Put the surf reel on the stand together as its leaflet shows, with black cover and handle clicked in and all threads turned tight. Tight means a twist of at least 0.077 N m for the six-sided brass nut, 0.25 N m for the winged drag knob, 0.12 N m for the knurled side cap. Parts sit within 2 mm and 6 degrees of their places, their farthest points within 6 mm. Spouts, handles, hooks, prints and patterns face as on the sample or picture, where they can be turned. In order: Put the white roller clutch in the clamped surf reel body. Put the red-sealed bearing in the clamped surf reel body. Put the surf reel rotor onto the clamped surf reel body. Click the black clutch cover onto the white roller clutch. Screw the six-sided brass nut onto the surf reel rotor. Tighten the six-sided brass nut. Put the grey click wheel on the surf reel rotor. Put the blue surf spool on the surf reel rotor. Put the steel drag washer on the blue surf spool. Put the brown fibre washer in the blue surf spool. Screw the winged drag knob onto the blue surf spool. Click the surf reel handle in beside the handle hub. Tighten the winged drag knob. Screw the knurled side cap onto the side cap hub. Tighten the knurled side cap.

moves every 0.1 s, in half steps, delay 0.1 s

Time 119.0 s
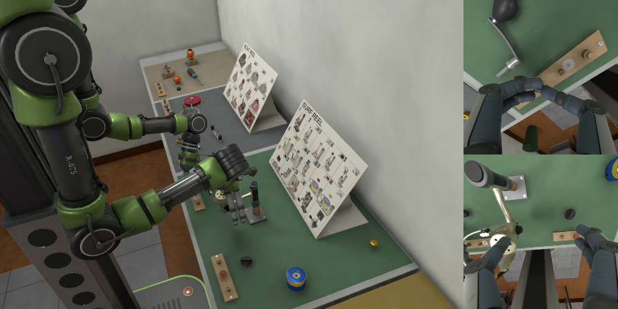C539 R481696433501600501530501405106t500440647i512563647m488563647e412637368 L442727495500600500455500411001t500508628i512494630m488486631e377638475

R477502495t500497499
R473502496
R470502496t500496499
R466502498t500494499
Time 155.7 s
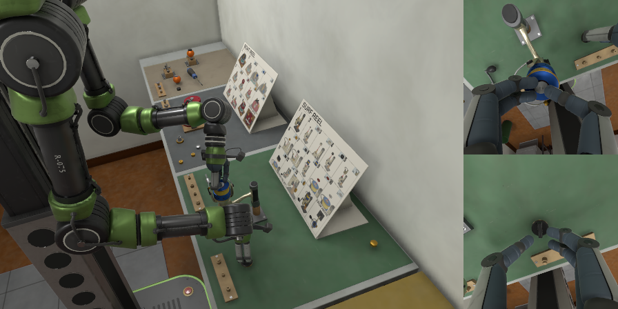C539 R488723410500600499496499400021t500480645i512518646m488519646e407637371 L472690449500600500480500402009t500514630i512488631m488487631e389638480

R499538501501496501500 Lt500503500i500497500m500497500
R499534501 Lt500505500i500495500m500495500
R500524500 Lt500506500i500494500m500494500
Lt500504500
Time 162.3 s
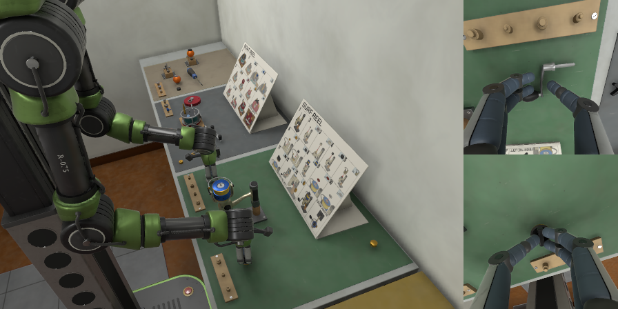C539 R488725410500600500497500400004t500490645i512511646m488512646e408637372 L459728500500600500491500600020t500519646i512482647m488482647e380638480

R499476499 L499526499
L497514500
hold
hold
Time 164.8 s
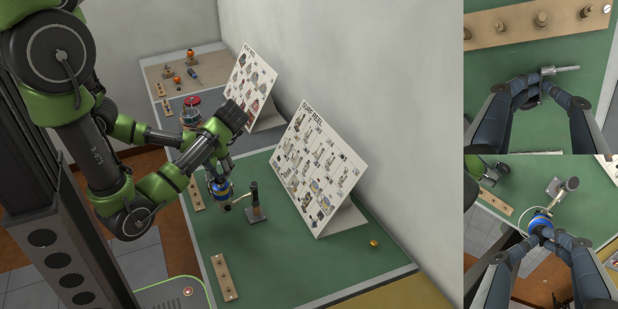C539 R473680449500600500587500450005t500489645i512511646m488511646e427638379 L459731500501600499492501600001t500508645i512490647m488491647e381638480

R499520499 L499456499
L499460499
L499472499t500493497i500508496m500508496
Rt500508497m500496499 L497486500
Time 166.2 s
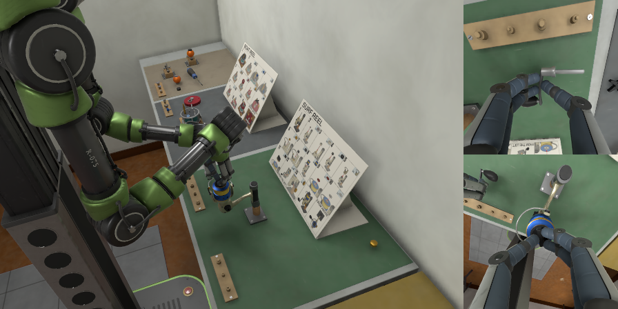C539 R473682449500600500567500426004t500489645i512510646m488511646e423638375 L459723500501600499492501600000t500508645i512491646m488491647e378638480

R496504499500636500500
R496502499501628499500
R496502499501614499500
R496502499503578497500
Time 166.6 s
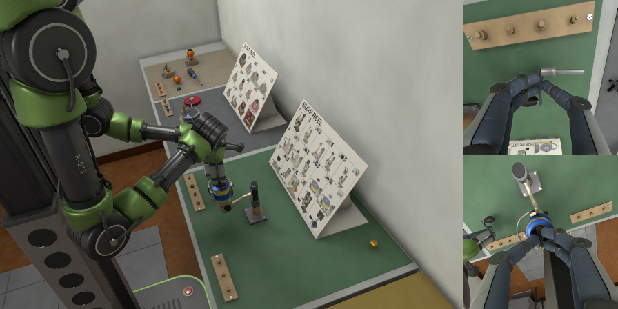C539 R472683449499600499497499400004t500489645i512509646m488511646e415638366 L459723500501600499492501600000t500508645i512491646m488491647e378638480

hold
R496502499501514499500
hold
hold
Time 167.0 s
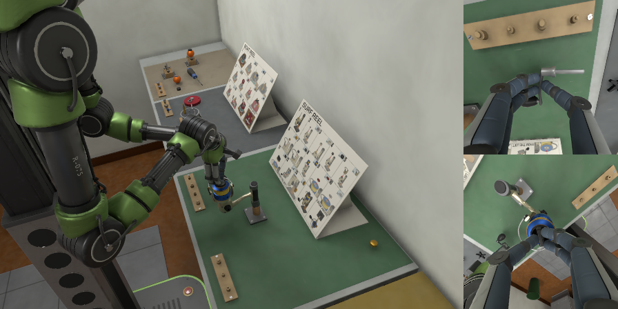C539 R472682449500600500464500407004t500489645i512509646m488511646e414637363 L459723500501600499492501600000t500508645i512491646m488491647e378638480

hold
Rt500504498i500498499m500497499
R496500499t500501500i500499500m500499500
R496498499t500498500i500502500m500502500
Rt500497500i500503500m500503500
Rt500496500i500504500m500504500
Rt500492499i500508500m500508500
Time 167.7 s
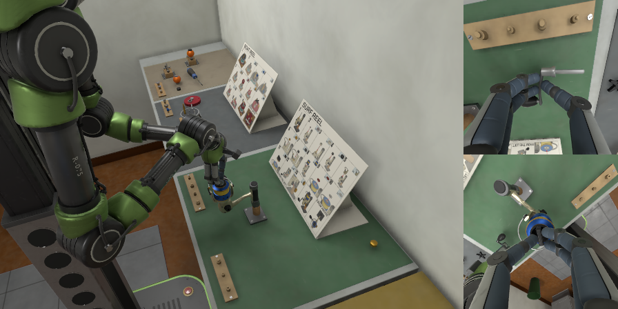C539 R472682449500600500463500407009t500486646i512511646m488513646e414637362 L459723500501600499492501600000t500508645i512491646m488491647e378638480

Rt500485500i500515501m500515501
Rm500512501
Rt500492500i500510500m500508500
hold
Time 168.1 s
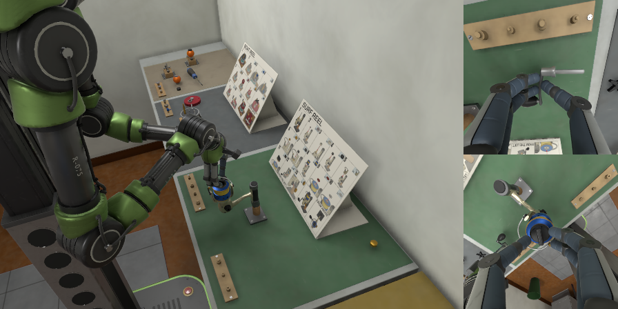C539 R472682449500600500463500407036t500472646i512525647m488526647e414637362 L459723500501600499492501600000t500508645i512491646m488491647e378638480

R499500499
hold
R501500493500494500500
R504502482500484500500
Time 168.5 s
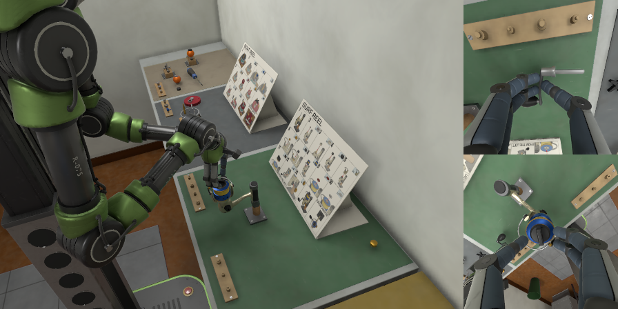C539 R472682449500600500464500407040t500471645i512528646m488528646e414637363 L459723500501600499492501600000t500508645i512491646m488491647e378638480

R513504466499474499500
R522504451499468499500
R519502446500468500500
R502502446500470500500
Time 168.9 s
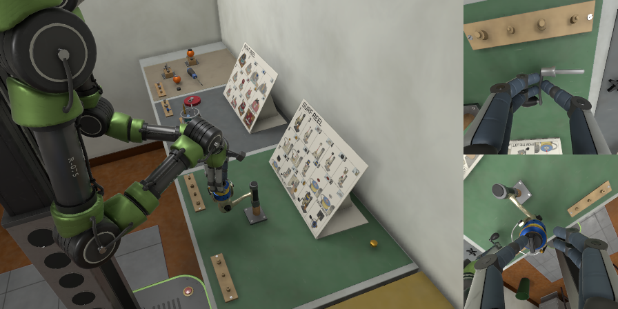C539 R475682442500600500480500402042t500469646i512528646m488528646e411637363 L459723500501600499492501600000t500508645i512491646m488491647e378638480

R477502458500474500500
R454502478500476500500
R445502505500480500500t500504499
R448502534t500504499
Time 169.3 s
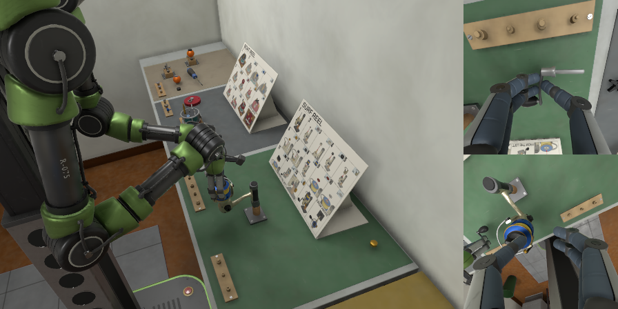C539 R471683437500600500494500400039t500472645i512528646m488528646e407635359 L459724500501600499492501600000t500508645i512491646m488491647e378638480

R467500552t500501500
R497500558
R525502546t500497501
R549502525t500495501 Lt500494498i500508497m500509496
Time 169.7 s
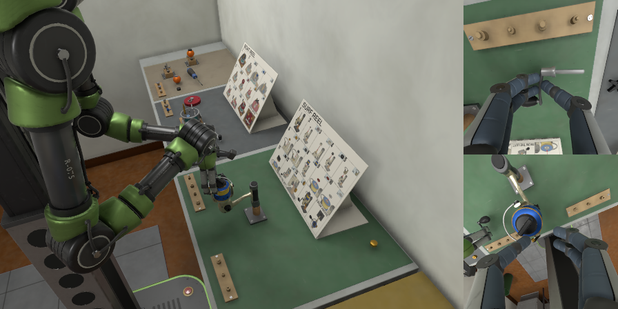C539 R468683446500600500496500400035t500475644i512528646m488528646e412637362 L459723500501600499492501600000t500508645i512491646m488491647e378638480

R555502495500500500500
R550502465t500494501
R529502447t500496501
R502502441
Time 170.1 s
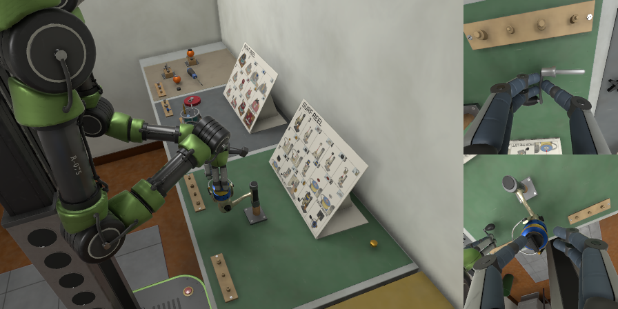C539 R476683444500600500497500400042t500468646i512528646m488528646e414637366 L459724500501600499492501600001t500509645i512491646m488492647e378638480

R472502451t500502500
R451502473t500504500
R441502501t500506499
R441502529t500506499
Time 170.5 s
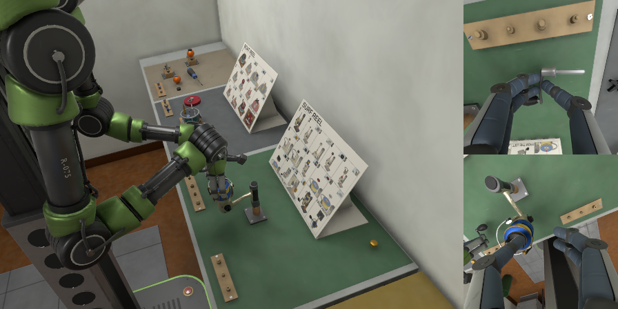C539 R473683437501600500496500400043t500468646i512528646m488528646e408636362 L459724500501600499492501600001t500509645i512491646m488492646e378638480

R460500550t500502500
R487500560
R519502549
R544502529t500496501
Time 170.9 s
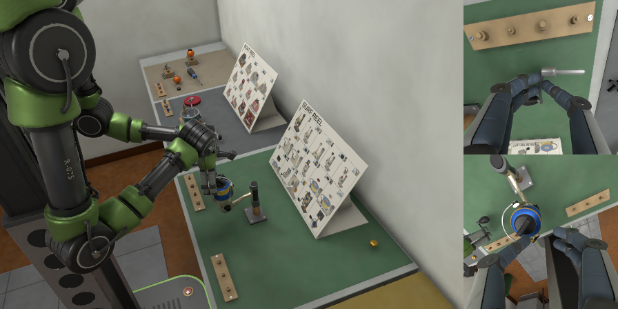C539 R467683444500600500496500400035t500475645i512528646m488528646e410636360 L459723500501600499492501600001t500509645i512491646m488492646e378638480

R555502500t500495500
R553500471t500495500
R534500450t500496500
R507500440
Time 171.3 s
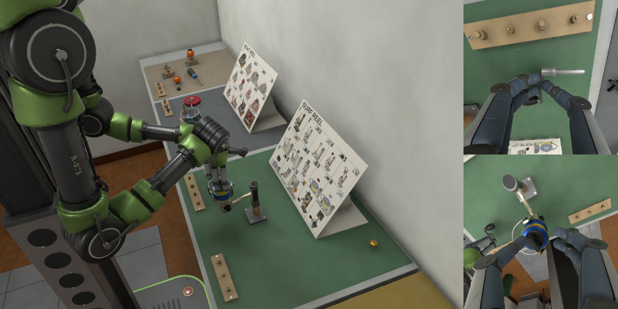C539 R476683445500600500497500400042t500469646i512528646m488528646e414637366 L459724500501600499492501600001t500509645i512491646m488492646e378638480

R478502448t500501500
R453502468t500503500
R441502495t500505500
R438502524t500506499
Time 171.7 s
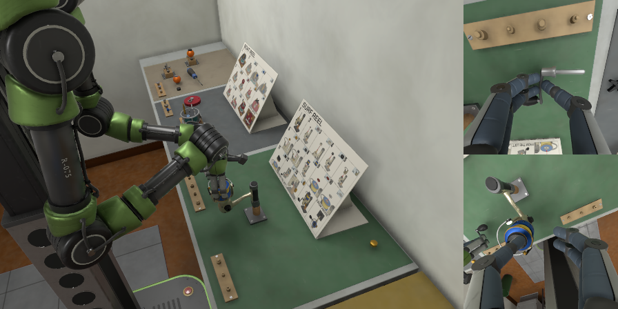C539 R472683437500600500496500400041t500470646i512528646m488528646e407636360 L459724500501600499492501600001t500509645i512491646m488492646e378638480

R456502546t500503500
R481502560
R514502552t500498501
R542502535t500496501
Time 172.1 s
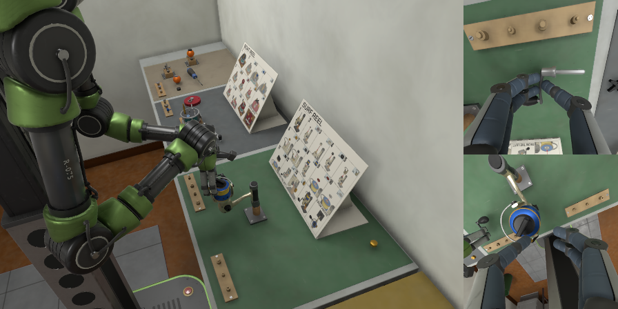C539 R468683445500600500496500400035t500475645i512528646m488528646e411636361 L459723500501600499492501600001t500509645i512491646m488492646e378638480

R554500505t500495501
R555500475t500494500
R537500453
R513502440t500498500
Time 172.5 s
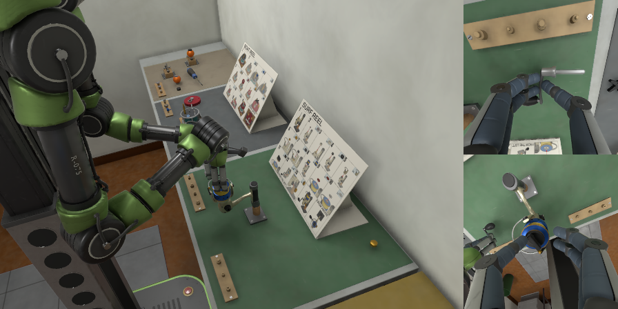C539 R477683444500600500497500400043t500468646i512528646m488528646e413637366 L459724500501600499492501600001t500509645i512491646m488492646e378638480

R482502447t500501500
R457502464t500503500
R442502491t500505499
R440502520t500506499
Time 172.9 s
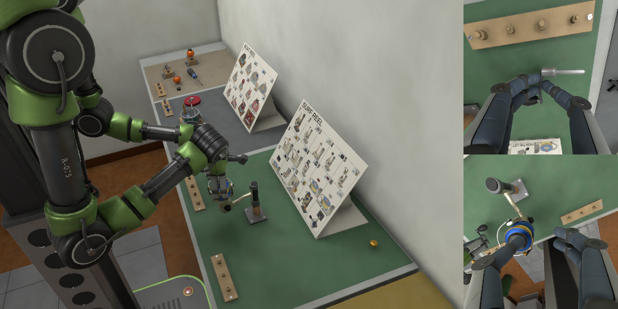C539 R474683437501600501496501400044t500467646i512528646m488528646e408636362 L459724500501600499492501600001t500509645i512491646m488492646e378638480

R453502541t500504500
R483502553
R502502547t500498501
R509502531t500496501
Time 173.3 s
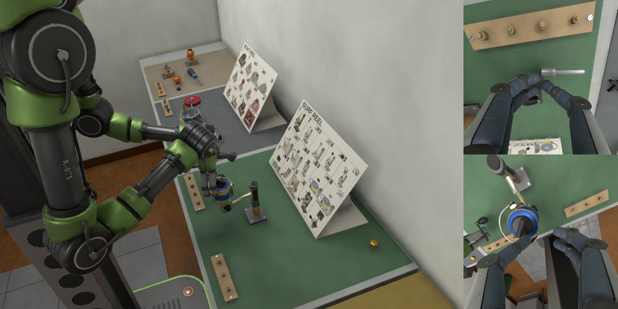C539 R468683443500600500496500400035t500476645i512528646m488528646e409636359 L459723500501600499492501600001t500509645i512491646m488492646e378638480

R506500514t500494501
Rt500494501
Rt500494501
Rt500495501
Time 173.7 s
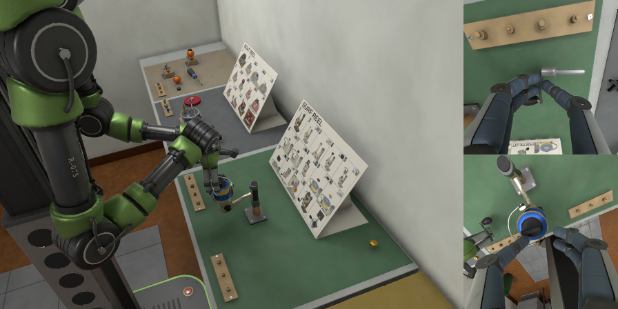C539 R469683446500600500497500400039t500472645i512528646m488528646e412637362 L459723500501600499492501600001t500509645i512491646m488492646e378638480

hold
R506500503
R510502504
R516502504t500498500
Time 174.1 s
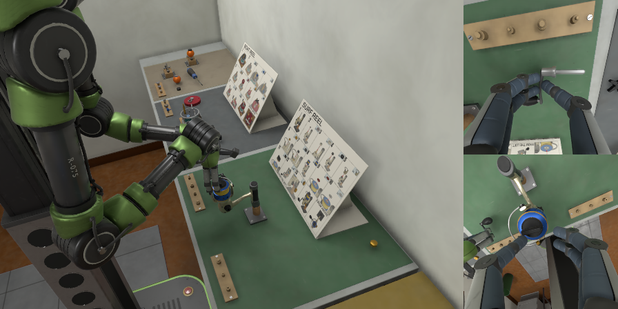C539 R470683446500600500497500400041t500470646i512528646m488528646e412637362 L459723500501600499492501600001t500509645i512491646m488492646e378638480

R518502501
R518500498t500499500
R517500494
R511500494t500501499
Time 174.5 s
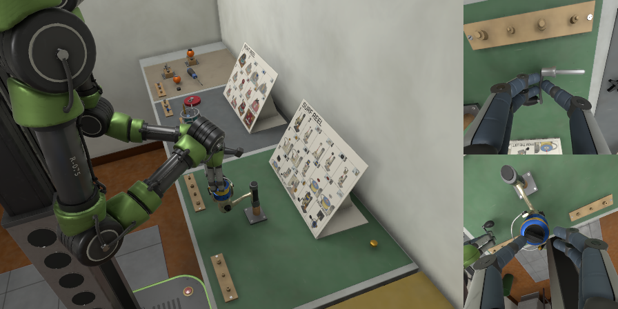C539 R473683446500600500497500400042t500469646i512528646m488528646e413637364 L459723500501600499492501600001t500509645i512491646m488492646e378638480

hold
hold
Rt500502500
Rt500503500
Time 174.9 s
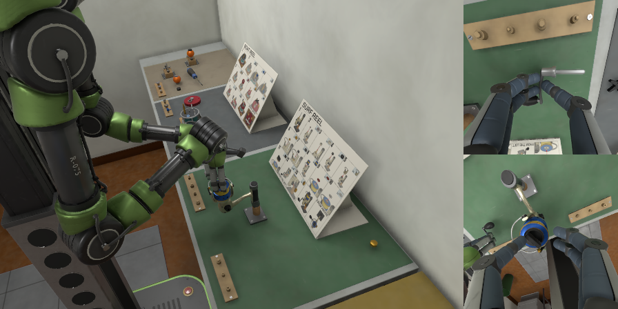C539 R474683446500600500497500400042t500468645i512528646m488528646e413637365 L459723500501600499492501600001t500509645i512491646m488492646e378638480

hold
R503500497t500503500
R507502493t500504500
R511502488
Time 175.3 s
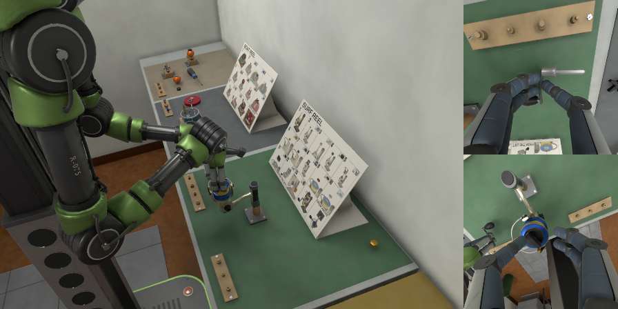C539 R474683446500600500497500400041t500470646i512528646m488528646e413637365 L459723500501600499492501600001t500509645i512491646m488492646e378638480

R511502483
R511500480
R508500477t500503499
R502502480
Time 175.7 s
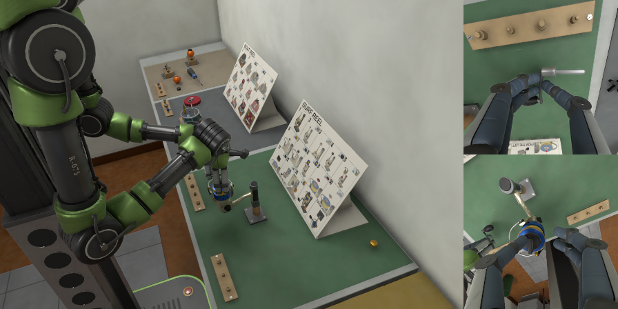C539 R476683443500600500496500400041t500470646i512528646m488528646e412637365 L459724500501600499492501600001t500509645i512491646m488492646e378638480

R500502486t500504499 Lt500492497m500507497
hold
hold
hold
R497502492t500505499
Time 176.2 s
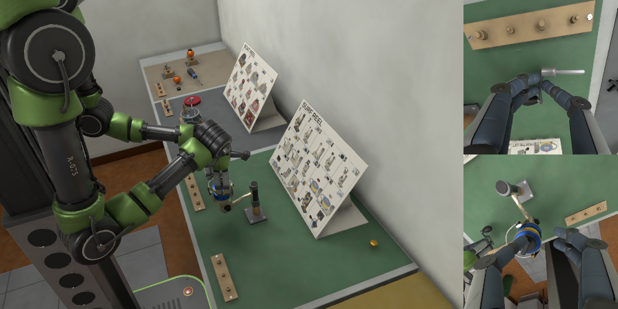C539 R477683442500600500496500400041t500470646i512528646m488528646e412637365 L459724500501600499492501600000t500509645i512491646m488492647e378638480

R497502489
R495502485
R494502483
R491502480t500507499
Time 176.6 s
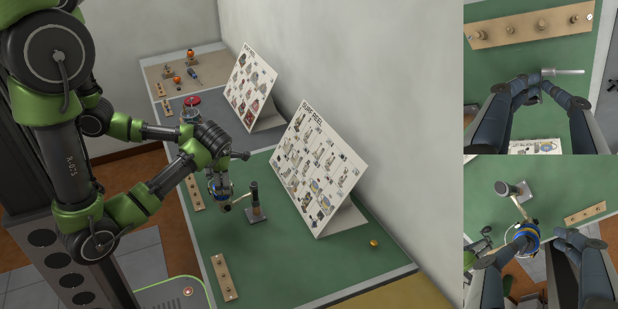C539 R477683441500600501496501400042t500468646i512528646m488528646e411637365 L459724500501600499492501600000t500509645i512491646m488492647e378638480

R488502480
R485504480t500510498
R481504482t500512498
R477506483t500514498
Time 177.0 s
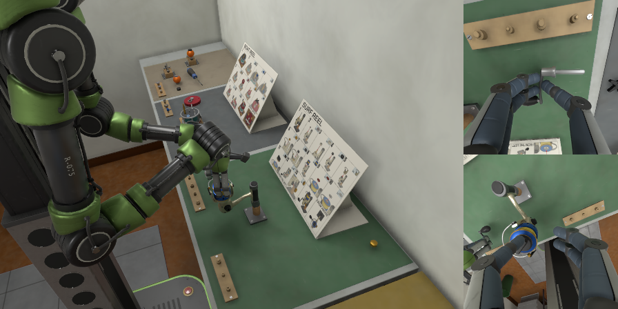C539 R476683439501600501496501400046t500464646i512528646m488528646e409636363 L459724500500600499492501600000t500509645i512491646m488492647e378638480

R499500499500500500500t500516497
Rt500517497
Rt500518497
hold
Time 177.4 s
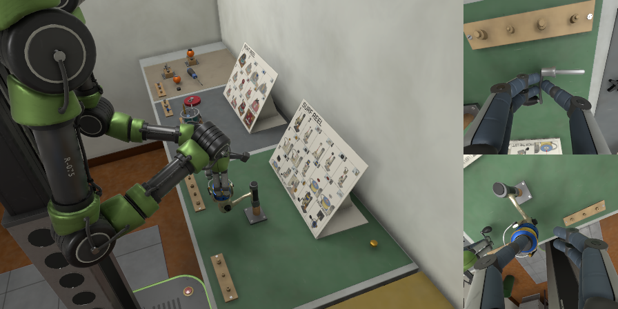C539 R477682440501600502495502400038t500473645i512528646m488528646e410637363 L459723500501600499492501600000t500509645i512491646m488492647e378638480

hold
hold
R486510486497496503500t500509498
R476514479493494504500t500508498
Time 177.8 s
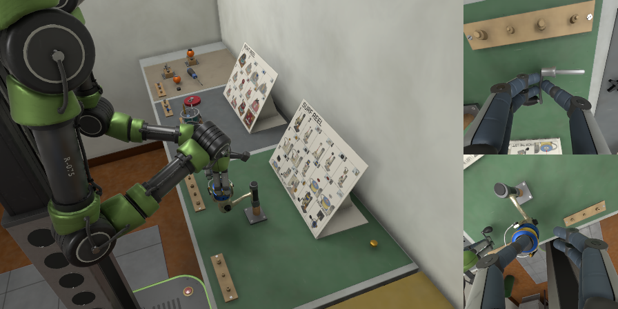C539 R477682440501600502495502400037t500474645i512528646m488528646e410637363 L459724500501600499492501600000t500509645i512491646m488492647e378638480

R467516477t500507498
R459516480
Rt500509498
R462516485
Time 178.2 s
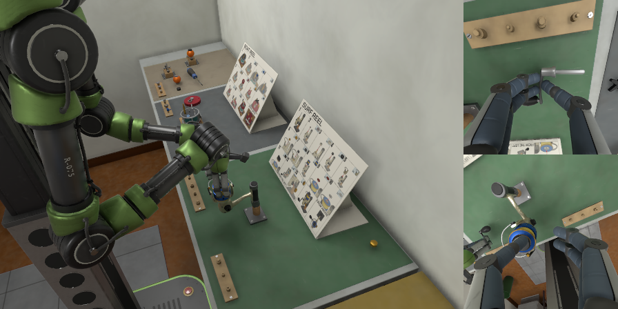C539 R476682439502600501495501400040t500471645i512528646m488528646e408636361 L460724500500600499492501600000t500509645i512491646m488492647e378638480

hold
hold
hold
hold
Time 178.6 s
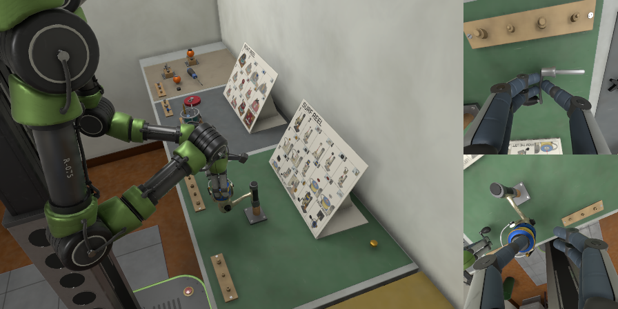C539 R476682438503600501494502400041t500470645i512528646m488528646e407636361 L460724500500600499492501600000t500509645i512491646m488492647e377638480

R473514491
R480514492
R489514495t500511498
R494510497
R496504499t500511499
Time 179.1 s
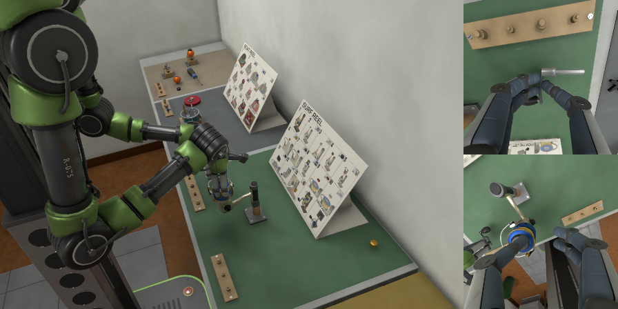C539 R476682438502600501495501400040t500471645i512528646m488528646e409636363 L459724500501600499492501600000t500509645i512491646m488492647e377638480

R496494496t500510499
R494486494t500509499
R494480494
R493482496t500508498
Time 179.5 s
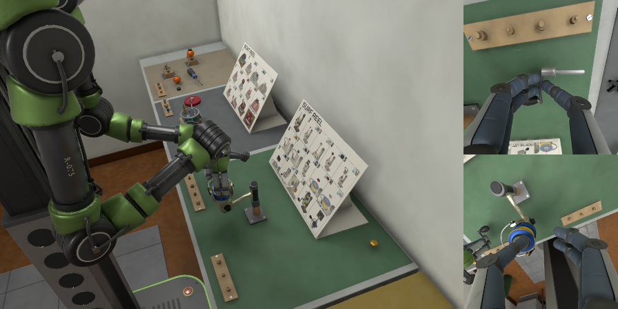C539 R476681439500600499497499400037t500473646i512528646m488528646e410637364 L459724500500600499492501600000t500509645i512491646m488492647e378638480

Rt500499500
Rt500493501
Rt500492501
hold
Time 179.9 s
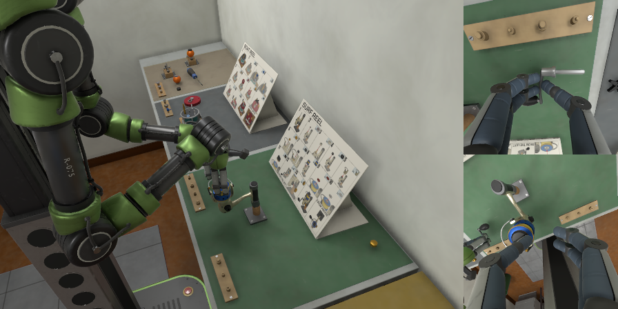C539 R476679438500600499498499400035t500475645i512528646m488528646e410637364 L459723500501600499492501600000t500509645i512491646m488492647e378638480

Rt500497500
R517500491500504500500t500504500i500495500m500495500
R553500479500514500500
R598502464500524500500
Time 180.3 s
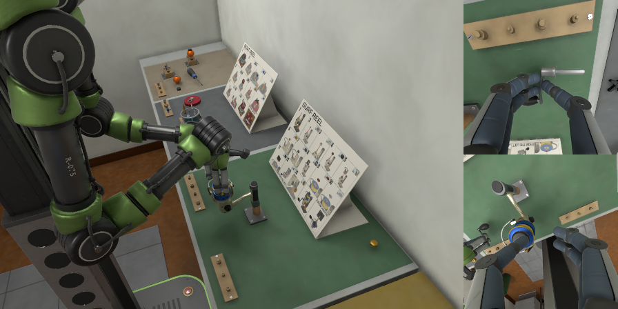C539 R477679438499600499497499400035t500474645i512526646m488526646e411637366 L459723500501600499492501600000t500509645i512491646m488492647e378638480

R636506454501532499500i500499500m500499500
R659510447501536499500t500505499i500496499m500496499
R667512444500538497500t500501500i500499500m500499500
R669512446499540499500t500504499i500497499m500497499
